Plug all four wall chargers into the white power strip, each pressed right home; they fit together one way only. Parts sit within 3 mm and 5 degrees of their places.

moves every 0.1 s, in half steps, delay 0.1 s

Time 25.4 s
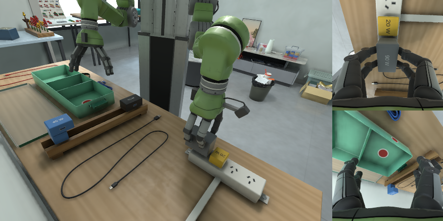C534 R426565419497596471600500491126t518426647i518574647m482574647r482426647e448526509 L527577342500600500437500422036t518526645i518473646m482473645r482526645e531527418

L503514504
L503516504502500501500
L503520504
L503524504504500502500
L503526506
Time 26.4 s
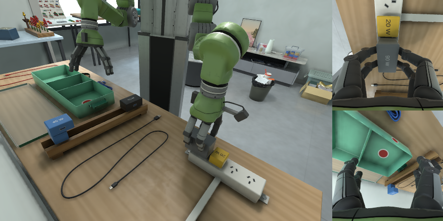C534 R426565420497596471600500491126t518426647i518574647m482574647r482426647e448526509 L527580342499600499437498423036t518526645i518473645m482473645r482526645e531528418

L504544509
L506548510506500501500
L503502495502500501500
hold
L500504496500500500500
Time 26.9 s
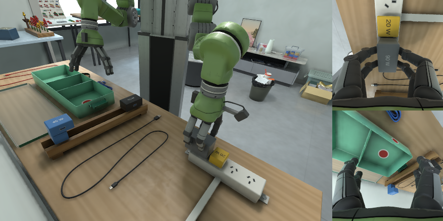C534 R426565420497596471600500491126t518426647i518574647m482574647r482426647e448526509 L527580342499600499437499423036t518526645i518473645m482473645r482526645e531528418

hold
L502504496
hold
L502506496t500480493i500529490m500528490r500471489
Lt500501500i500501500m500501500r500499500
Li500500501m500500501r500501500
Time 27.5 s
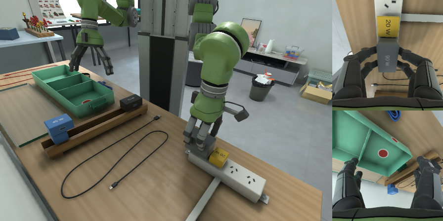C534 R426565419497596471600500491126t518426647i518574647m482574647r482426647e448526509 L527580342499600499437499422037t518526645i518473645m482473645r482526645e531528418

Lt500502500i500499500m500499500r500501500
Lt500502500r500502500
L503500499t500503500i500499500m500499500r500502500
L500486500t500506500i500496500m500496500r500507500
L497464501500498500500t500505501i500494501m500494501r500506501
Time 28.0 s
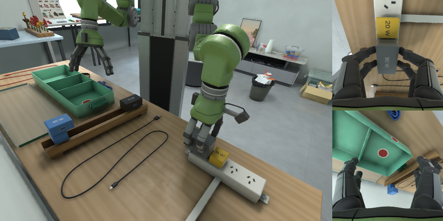C534 R426565419497596471600500491126t518426647i518574647m482574647r482426647e448526509 L527580341499600499437499423044t518530645i518469646m482469646r482529646e531528418

L487450502500494500500m500496501r500505501
L476446503500486500500t501502501i500498501
L457456504500476500500
L438472505500466500500r500501500
L419488506500460500500
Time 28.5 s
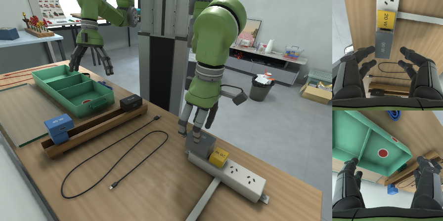C534 R426565419497596471600500491126t518426647i518574647m482574647r482426647e448526509 L521569342499600499447498415054t519535646i518465647m482465647r482535647e530525417

L403498506502458501500
L393500508502458501500
L387500507502458501500
L386498508499456502500
L386498508499456502500
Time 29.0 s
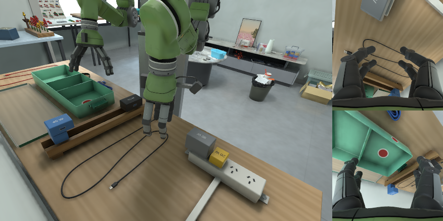C534 R426565419497596471600500491126t518426647i518574647m482574647r482426647e448526509 L494568343500600500482500402054t519535646i518465647m482465647r482535647e522525413

L386498508499456502500
L387498507501456503500
L387498507501456503500
L386498508500456500500
L388498509500458500500
